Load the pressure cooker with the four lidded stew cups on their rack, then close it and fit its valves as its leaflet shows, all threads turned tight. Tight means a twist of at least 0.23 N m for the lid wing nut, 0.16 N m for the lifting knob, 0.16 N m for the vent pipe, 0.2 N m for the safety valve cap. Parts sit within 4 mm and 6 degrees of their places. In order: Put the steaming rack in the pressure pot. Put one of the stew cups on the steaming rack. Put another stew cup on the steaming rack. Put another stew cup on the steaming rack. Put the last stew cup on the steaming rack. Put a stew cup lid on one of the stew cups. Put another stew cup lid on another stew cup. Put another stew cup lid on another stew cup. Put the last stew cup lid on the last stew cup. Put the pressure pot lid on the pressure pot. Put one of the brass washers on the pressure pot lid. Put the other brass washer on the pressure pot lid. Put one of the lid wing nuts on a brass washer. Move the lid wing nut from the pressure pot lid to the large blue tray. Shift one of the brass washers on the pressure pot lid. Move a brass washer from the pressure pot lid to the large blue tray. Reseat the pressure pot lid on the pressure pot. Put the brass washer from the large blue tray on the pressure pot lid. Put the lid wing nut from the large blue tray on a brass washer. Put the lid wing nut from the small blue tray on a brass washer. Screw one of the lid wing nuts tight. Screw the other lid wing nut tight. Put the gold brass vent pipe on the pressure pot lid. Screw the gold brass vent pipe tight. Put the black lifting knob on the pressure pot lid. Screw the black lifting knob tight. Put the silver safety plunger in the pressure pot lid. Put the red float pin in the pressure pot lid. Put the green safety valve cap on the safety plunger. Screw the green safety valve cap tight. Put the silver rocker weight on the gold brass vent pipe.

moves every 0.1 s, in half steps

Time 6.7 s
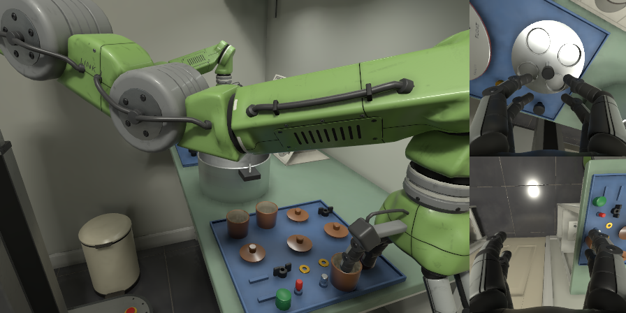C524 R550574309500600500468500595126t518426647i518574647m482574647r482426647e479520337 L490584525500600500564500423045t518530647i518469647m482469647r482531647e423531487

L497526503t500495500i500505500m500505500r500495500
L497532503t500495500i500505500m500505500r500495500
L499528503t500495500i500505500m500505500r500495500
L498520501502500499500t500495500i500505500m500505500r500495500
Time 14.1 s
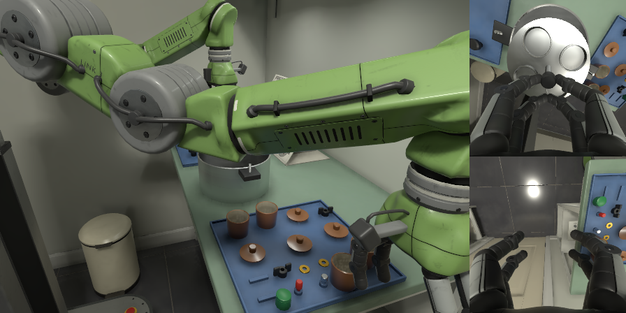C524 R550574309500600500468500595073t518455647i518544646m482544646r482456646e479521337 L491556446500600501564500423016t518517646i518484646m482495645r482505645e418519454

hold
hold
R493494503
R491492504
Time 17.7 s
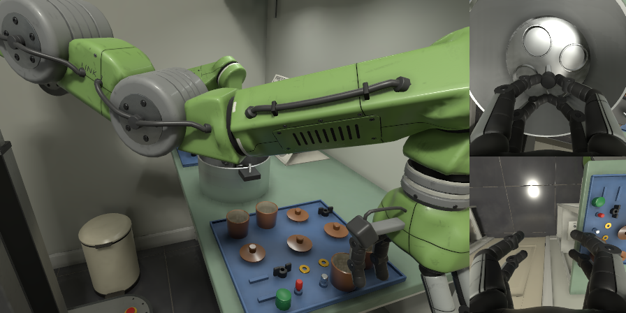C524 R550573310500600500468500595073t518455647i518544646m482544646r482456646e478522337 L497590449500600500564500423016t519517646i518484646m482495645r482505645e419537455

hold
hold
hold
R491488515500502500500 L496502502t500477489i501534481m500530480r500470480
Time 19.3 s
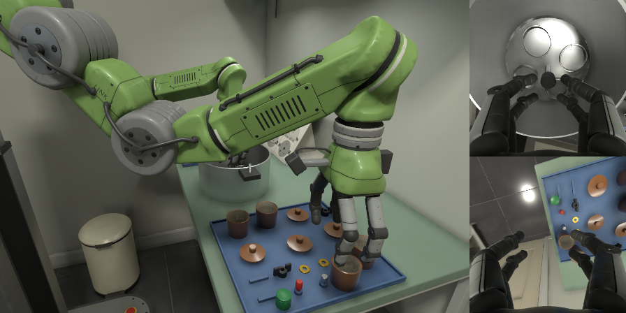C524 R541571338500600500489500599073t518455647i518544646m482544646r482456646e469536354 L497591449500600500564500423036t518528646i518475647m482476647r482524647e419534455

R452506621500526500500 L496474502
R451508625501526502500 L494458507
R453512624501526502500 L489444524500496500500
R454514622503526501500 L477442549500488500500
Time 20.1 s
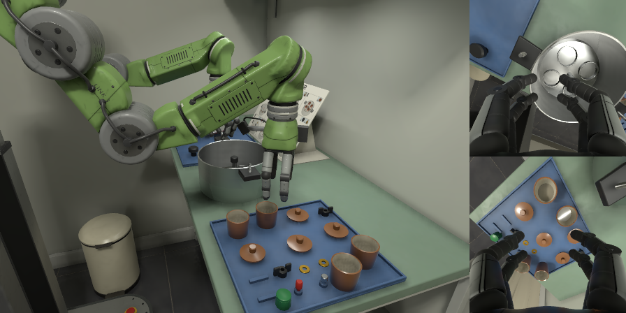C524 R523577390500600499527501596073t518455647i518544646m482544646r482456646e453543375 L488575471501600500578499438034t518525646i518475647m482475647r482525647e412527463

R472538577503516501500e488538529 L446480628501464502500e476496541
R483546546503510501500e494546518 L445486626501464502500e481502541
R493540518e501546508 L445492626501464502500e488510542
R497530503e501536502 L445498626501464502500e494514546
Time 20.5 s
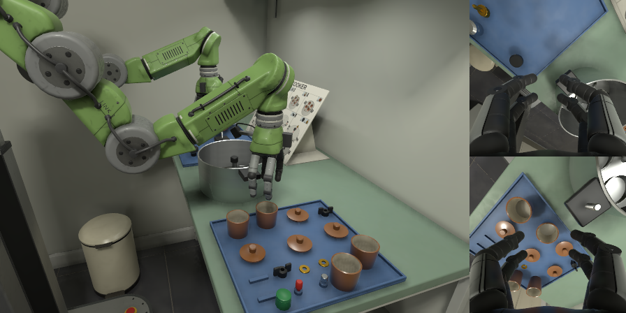C524 R520586402500600500535500594073t518455647i518544646m482544646r482456646e451551380 L478572497501600500591499460034t518525646i518475647m482475647r482525647e407528471

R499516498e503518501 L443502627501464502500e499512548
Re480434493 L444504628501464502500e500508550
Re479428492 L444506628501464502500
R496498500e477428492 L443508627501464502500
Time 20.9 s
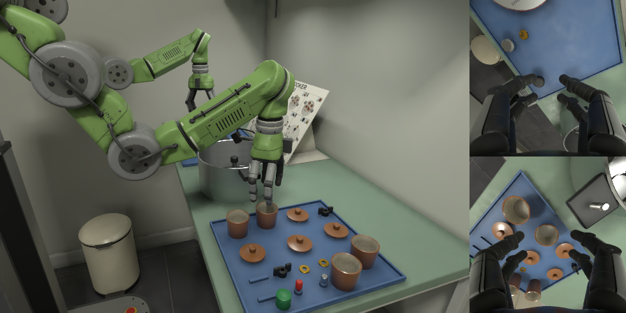C524 R520588402500600500535500594073t518455647i518544646m482544646r482456646e451554380 L469573520500600499598500481034t518525646i518475647m482475647r482525647e406530481

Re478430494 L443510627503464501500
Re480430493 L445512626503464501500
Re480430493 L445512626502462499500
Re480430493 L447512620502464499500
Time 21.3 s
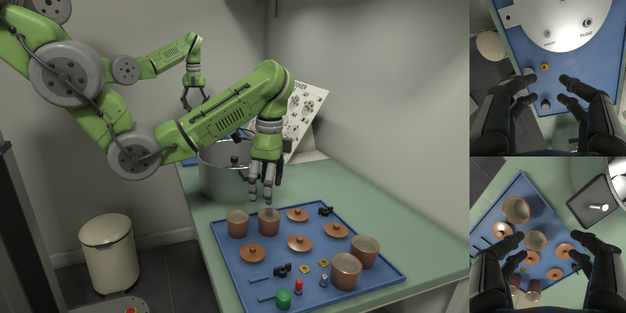C524 R520588402500600500535500594073t518455647i518544646m482544646r482456646e451554380 L457576550500600499600500510034t518525646i518475647m482475647r482525647e406529494

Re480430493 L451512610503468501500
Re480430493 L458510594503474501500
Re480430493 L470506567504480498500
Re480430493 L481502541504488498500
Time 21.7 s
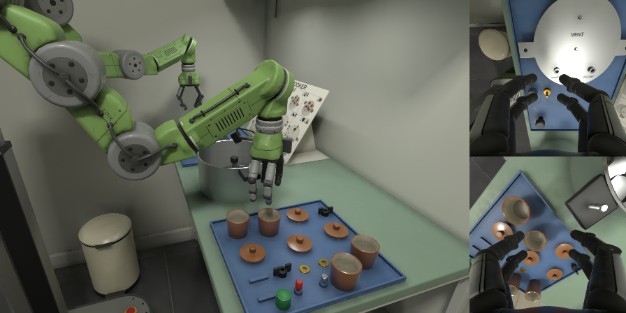C524 R520588402500600500535500594073t518455647i518544646m482544646r482456646e451554380 L449578570500600499596501528034t519525646i518475647m482475647r482525647e406527506

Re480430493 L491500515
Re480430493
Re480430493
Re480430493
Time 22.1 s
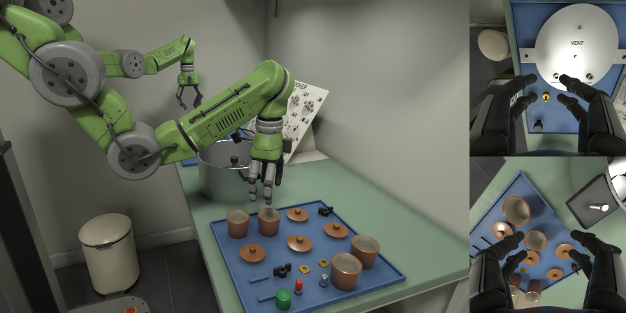C524 R520588402500600500535500594073t518455647i518544646m482544646r482456646e451554380 L448579572500600500595500530034t518525646i518475647m482475647r482525647e406527508

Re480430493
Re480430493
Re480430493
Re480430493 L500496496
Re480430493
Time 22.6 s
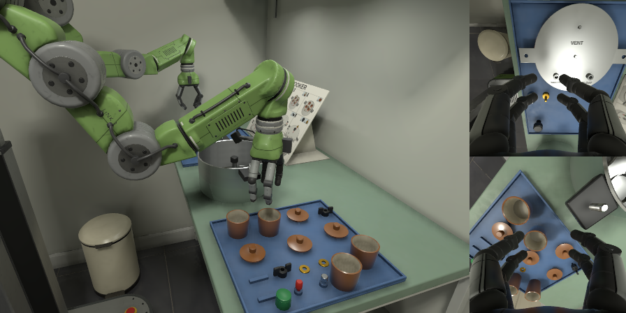C524 R520588402500600500535500594073t518455647i518544646m482544646r482456646e451554380 L448579572500600500595500530034t518525646i518475647m482475647r482525647e406527508

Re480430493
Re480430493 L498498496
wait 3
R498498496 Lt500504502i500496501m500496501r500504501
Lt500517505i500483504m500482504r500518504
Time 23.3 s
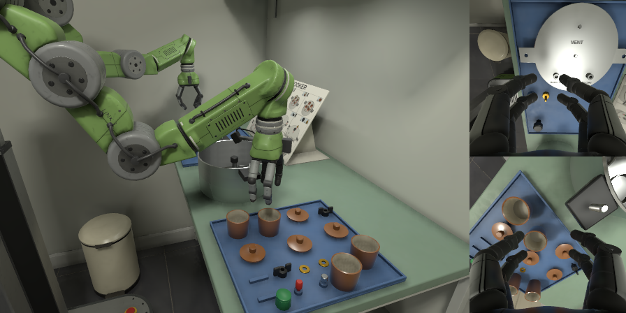C524 R520588402500600500535500594073t518455647i518544646m482544646r482456646e451554380 L448579572500600500595500530036t519526647i518474647m482475647r482525647e406527507

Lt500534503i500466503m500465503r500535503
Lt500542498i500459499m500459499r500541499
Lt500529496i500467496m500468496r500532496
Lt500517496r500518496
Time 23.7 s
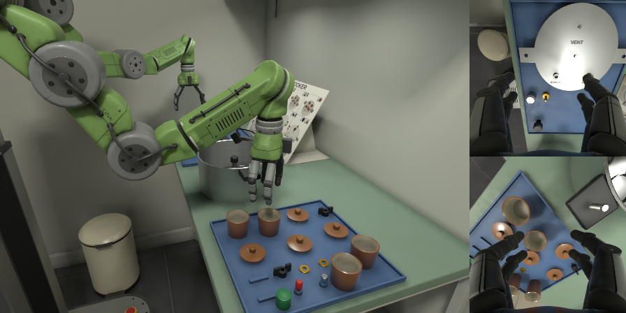C524 R520588402500600500535500594073t518455647i518544646m482544646r482456646e451554380 L448579572500600500595500530119t519569648i518433649m482433649r482567649e406527507

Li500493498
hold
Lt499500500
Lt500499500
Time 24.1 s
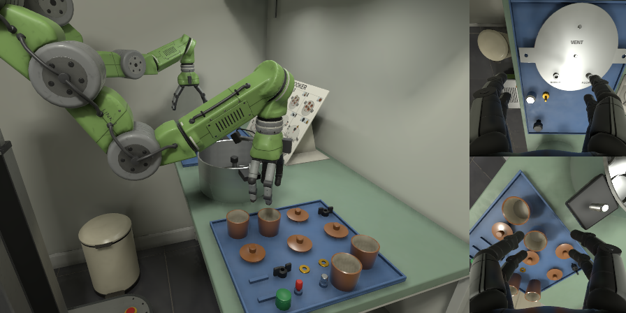C524 R520588402500600500535500594073t518455647i518544646m482544646r482456646e451554380 L448579572500600500595500530126t518575646i518426647m482427647r482574647e406527507

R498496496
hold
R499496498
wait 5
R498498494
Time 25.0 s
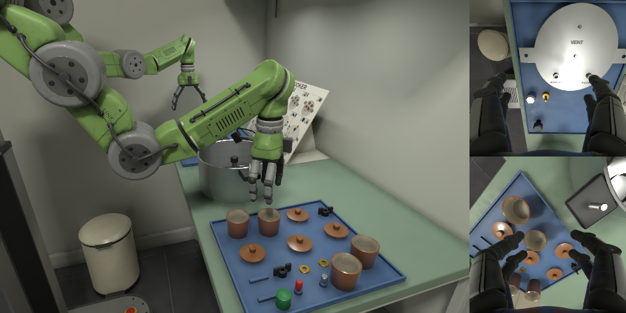C524 R520588402500600500535500594073t518455647i518544646m482544646r482456646e451553380 L448579572500600500595500530126t518574646i518426647m482427647r482574647e406527507

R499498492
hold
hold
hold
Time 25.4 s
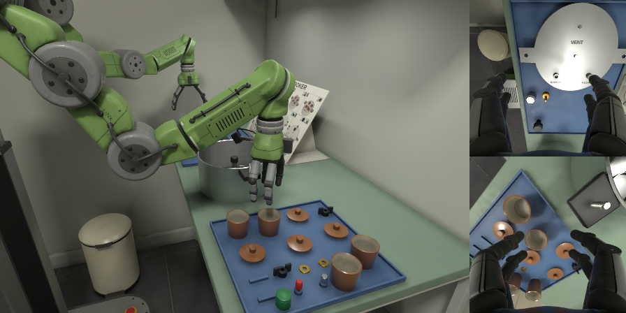C524 R520588401500600500535500594073t518455647i518544646m482544646r482456646e451554379 L448579572500600500595500530126t518574646i518426647m482427647r482574647e406527507

R502504480499500498500
R506514463
R505528456
R504534464
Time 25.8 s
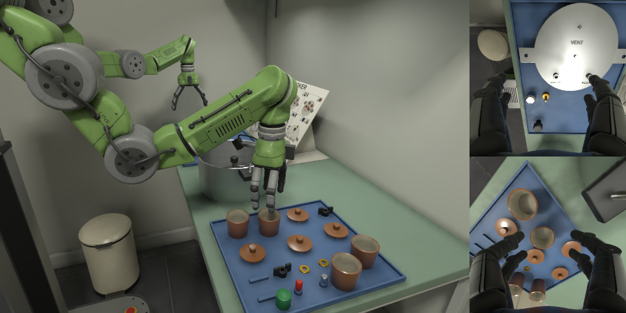C524 R521590397500600500535500594073t518455647i518544646m482544646r482456646e451555377 L448579572500600500595500530126t518574646i518426647m482427647r482574647e406527507

R501526478
hold
hold
hold
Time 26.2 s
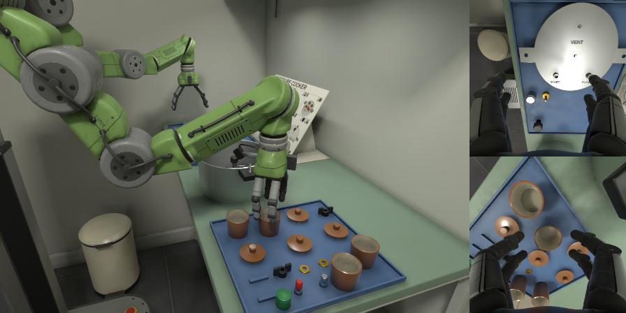C524 R521595393500600500535500594073t518455647i518544646m482544646r482456646e450555376 L448579571500600500595500530126t518574646i518426647m482427647r482574647e406527507

R499506498t500505500i500495500m500495500r500505500
R500516496
R500526496t500505500i500495500m500495500r500505500
R498532496t500505500i500495500m500495500r500505500
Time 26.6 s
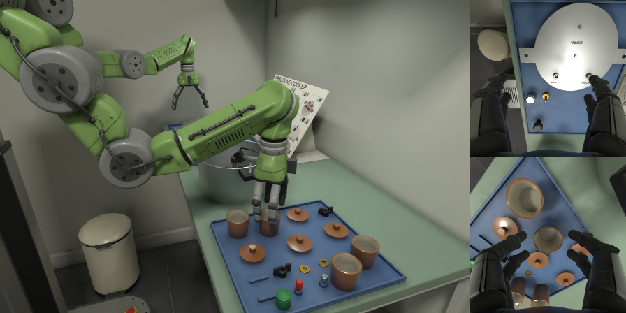C524 R522598393500600500535500594064t518460647i518540646m482540646r482460646e449556376 L448579572500600500595500530126t518574646i518426647m482427647r482574647e406527507

R498530496t500505500i500495500m500495500r500505500
R499522498t500505500i500495500m500495500r500505500
R499510498t500505500i500495500m500495500r500505500
Rt500505500i500495500m500495500r500505500
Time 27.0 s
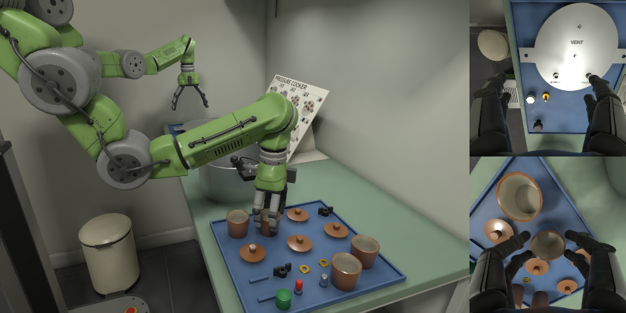C524 R522603393500600500535500594054t518465647i518535647m482535647r482465647e448556375 L448579572500600500595500530126t518574646i518426647m482427647r482574647e406527507

Rt500505500i500495500m500495500r500505500
Rt500506500i500495500m500495500r500505500
Rt500506500i500495500m500495500r500505500
Rt500501500i500499500m500495500r500505500
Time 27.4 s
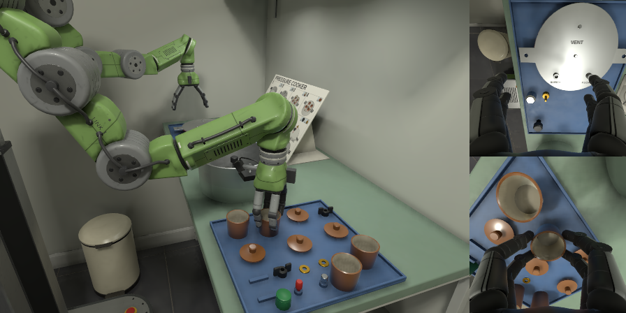C524 R522603393500600500535500594043t518472647i518530647m482529647r482471647e448557375 L448579571500600500595500530126t518574646i518426647m482427647r482574647e406527507

Rm500495500r500505500
Rm500501500r500505500
Rt500506499i500494499m500495499r500505499
Rt500513497i500485496m500486496r500513496
Rt500518494i500476492m500476492r500521492
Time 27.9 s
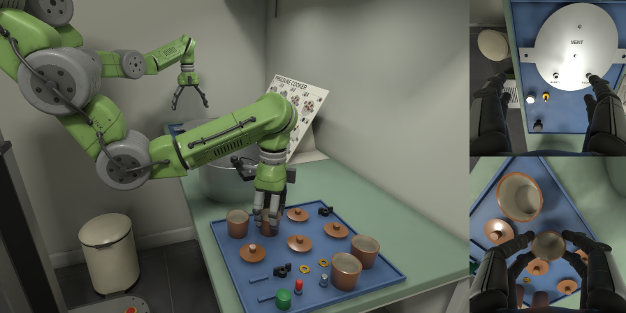C524 R522603393500600500535500594041t519473647i518530647m482528647r482475647e448557375 L448579572500600500595500530126t518574646i518426647m482427647r482574647e406527507

R499494498t500518494i500475492m500475492r500523492
R499486498m500476492r500522492
R498474496
R497468497
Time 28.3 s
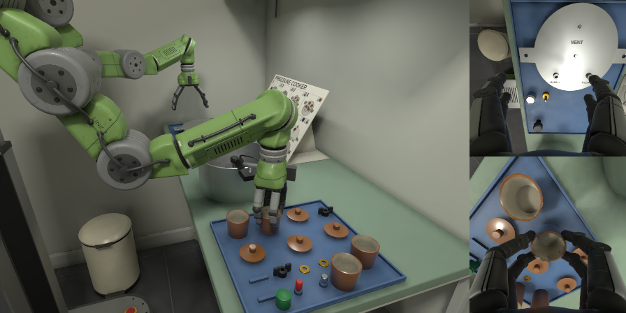C524 R522601393500600500535500594039t519474646i518529646m482526646r482476646e448556375 L448579572500600500595500530126t518574646i518426647m482427647r482574647e406527507

R499468498
R499476498
R499486498
hold
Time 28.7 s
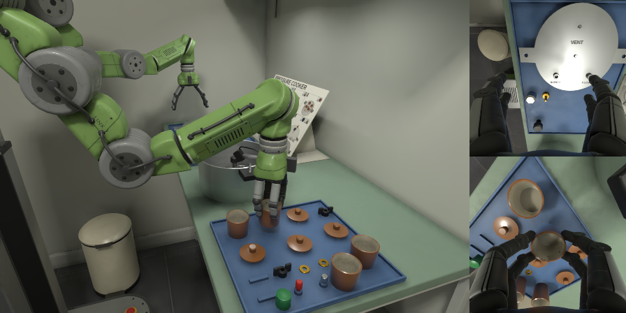C524 R522596393501600500535500594039t519474646i518529646m482526646r482476646e449556376 L448579572500600500595500530126t518574646i518426647m482427647r482574647e406527507

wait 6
Re504498500
Re504496500
Re504498498
Re503498501
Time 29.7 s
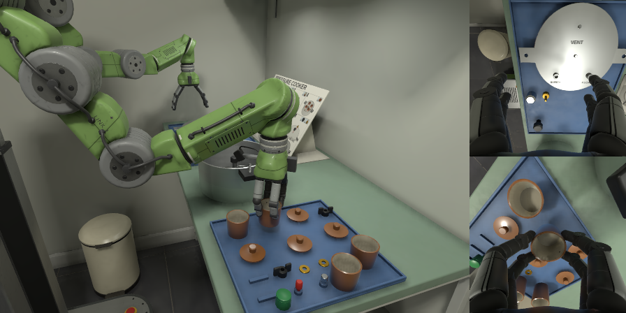C524 R522596393500600500535500594039t519474646i518529646m482526646r482476646e449556376 L448579572500600500595500530126t518574646i518426647m482427647r482574647e406527507

Re503498501
Re504496500
Re490444498
Re488434497
Re485424496
Re485410496
Re482398494 Lt500499500
R499488503500496500500e506496504 Lt500493500i500506500m500506500r500494500
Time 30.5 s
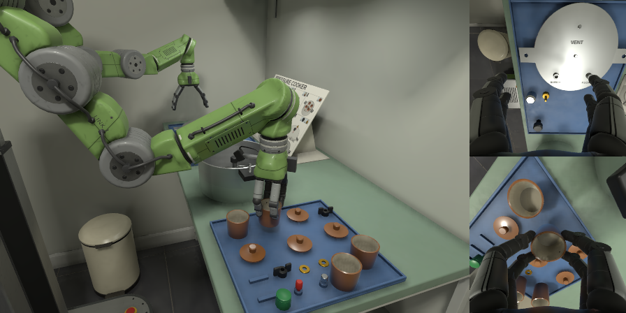C524 R522596393500600500535500594039t519474646i518529646m482526646r482476646e449555376 L448579572500600500595500530126t518574647i518426647m482427647r482574647e406527507

R500474511500492500500e512492508 Lt500488500i500511500m500511500r500489500
R501450528502484499500e522484517 Lt500488500i500511500m500511500r500489500
R501428543501478502500 Lt500491500i500510499m500510499r500490499
R501408558500470500500 Lt500494500i500510500m500510500r500490500
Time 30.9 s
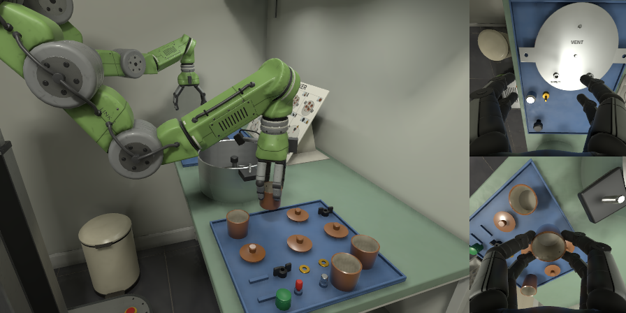C524 R523585400500600500523500597039t519474646i518529646m482526646r482476646e453552378 L449578571500600500595500530101t518559647i518441647m482441647r482559647e406526507

R500396567500464500500 Lt500496500i500511500m500511500r500489500
R493412586501454502500 Lt500495500i500511500m500511500r500488500
R487442606500440504500 Lt500494500i500511499m500511499r500489499
R480468622500428504500e519470564 Lt500492500i500511494m500511494r500489494e503500501
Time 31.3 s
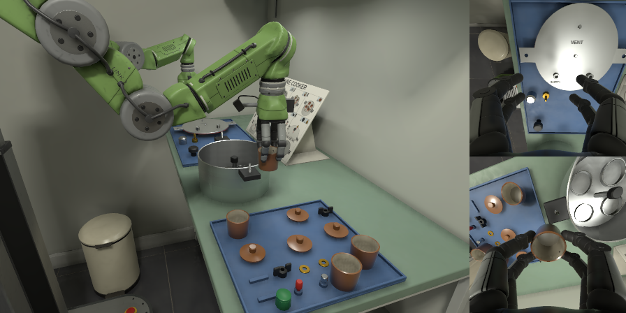C524 R522570420500600500486500599039t519474646i518529646m482526646r482476646e456536387 L448579571500600499595500530081t518552647i518455646m482455646r482545646e406520507

R475488626501426502500e516498569 Lt500492500i500512489m500512489r500488488e503520503
R469498626500426500500e509508572 Lt500492497i500512485m500512485r500488485e503526503
R462496625502426499500e503502573 Lt500492493i500511489m500511489r500489489e504520505
R452502621503426501500e498508571 Lt500491491i500510494m500510494r500490495e505520507
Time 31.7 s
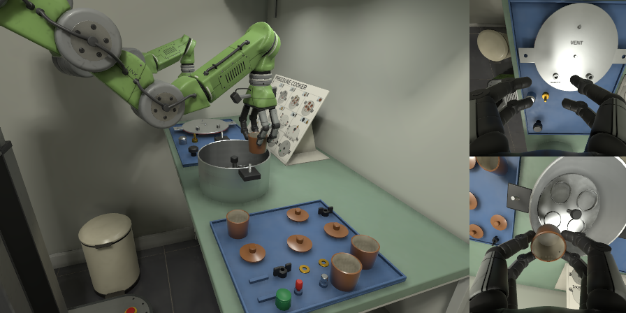C524 R516570446500600500438500578039t519474646i518529646m482526646r482476646e458535402 L449579572500600500595500530054t518541642i518470631m482470631r482530631e406525507

R446506612502430499500e488496564 Lt500490488i500510499m500510499r500490499
R450518591502442499500e482490549 Lt500489490i500505500m500505500r500495500
R462534564502460499500e479492528 Lt500491494i500505500m500505500r500495500
R476558534502478499500t499516495i501476493m501477492r501521493e482506510 Lt500493498i500503500m500503500
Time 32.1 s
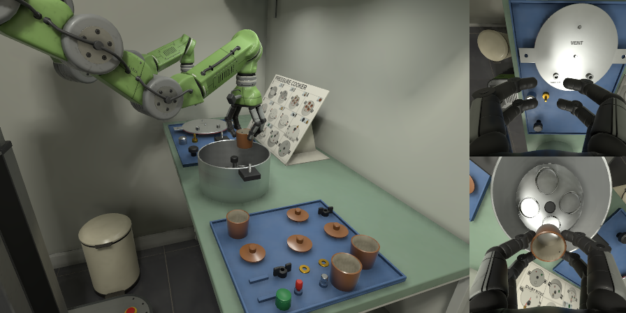C524 R508576465499600499413500550039t519474646i518529646m482526646r482476646e455534412 L448579572500600500595500530034t518528631i518478631m482478631r482522631e406527507

R489574511i501476493m501477492r501521493e486514497 Lt500493499
R498570496i501476493m501477492r501521493 Lt500494500
R499552494i501476493m501477492r501521493e494512492 Lt500495500
R499530494i501476493m501477492r501521493e493414490 Lt500500499i500504499m500504499r500497499
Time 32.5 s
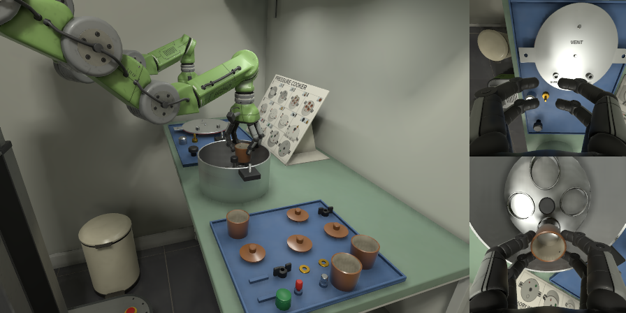C524 R507589466499600500413500549039t519474647i518528646m482526646r482476646e453537412 L449579571500600500595500530025t518521631i518480631m482480631r482520631e406527507

R498514494502500499500i501476493m501477492r501521493e497412493 Lt500497498i500508497m500508497r500492497
Ri501476493m501477492r501521493e498408494 Lt500499500i500499500m500499500r500500501
Ri501476493m501477492r501521493e498410494 Li500497501m500497501r500502501
Ri501476493m501477492r501521493e497412493
